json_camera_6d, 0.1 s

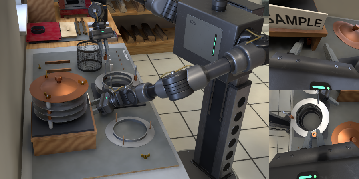R -145 -178 1814, 20 98 8, -88 22 -41, 15. L -215 91 1690, -92 32 25, 4 -53 85, 65. Base. Camera 1019, 3 -85 -53
{"right": {"position": [-0.145, -0.178, 1.814], "rotation": [0.422, -0.008, -0.907, -0.884, 0.218, -0.413], "gripper": 0.015}, "left": {"position": [-0.215, 0.091, 1.690], "rotation": [-0.399, -0.785, -0.473, 0.044, -0.532, 0.846], "gripper": 0.065}, "base": [0.000, 0.000, 0.000]}

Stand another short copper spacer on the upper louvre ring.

{"right": {"position": [-0.144, -0.176, 1.812], "rotation": [0.422, -0.009, -0.906, -0.884, 0.217, -0.414], "gripper": 0.000}, "left": {"position": [-0.215, 0.091, 1.690], "rotation": [-0.399, -0.785, -0.473, 0.044, -0.532, 0.846], "gripper": 0.065}, "base": [0.000, 0.000, 0.000]}
